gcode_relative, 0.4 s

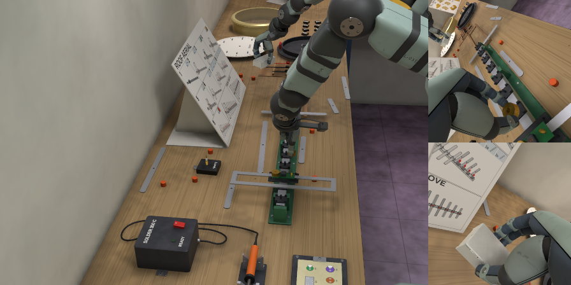R 570 -564 925, 0 0 -100, 80 -60 0, 32, tips 13 16 105, 20 61 105, 5 61 105, -9 36 47. L 445 20 920, 1 0 -100, 0 100 0, 7, tips 12 -26 105, 13 -53 105, 5 -37 53, -9 -36 47. Base. Camera 402 1193 1638, 17 -84 -51, -98 -17 -5

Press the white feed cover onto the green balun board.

T1 G91 G1 X-0.1 Y0.8 Z0.5 A-0.1 B0.0 C0.0 S17.5
T2 G91 G1 X-0.1 Y0.8 Z0.0 A-0.1 B0.0 C0.0 S0.0
T2 M100 (thumb) -0.4 -1.0 -0.6
M100 (base) 2.2 36.0 -1.5
